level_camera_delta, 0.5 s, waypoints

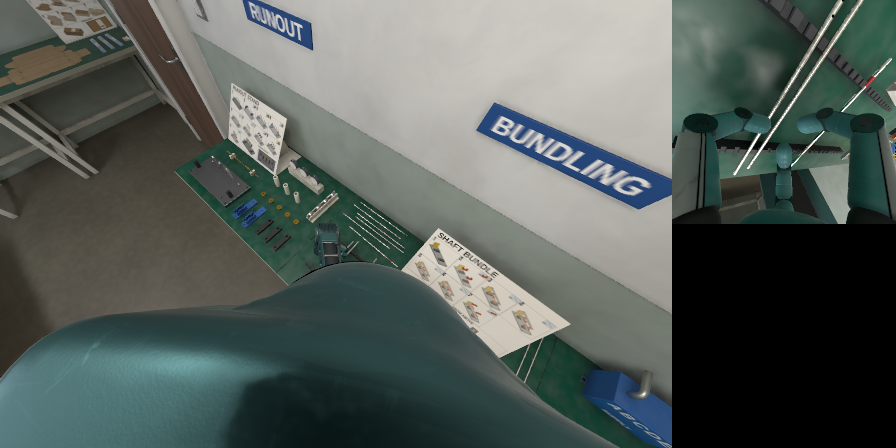R -5 893 296, 31 91 -28, 68 -42 -60, 34, tips 0 -25 136, 22 13 136, -21 12 137. Base. Camera 1714, 0 88 47, 100 0 0

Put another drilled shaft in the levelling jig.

R497512501501500501501t500500500i500500500m500500500 B500500500
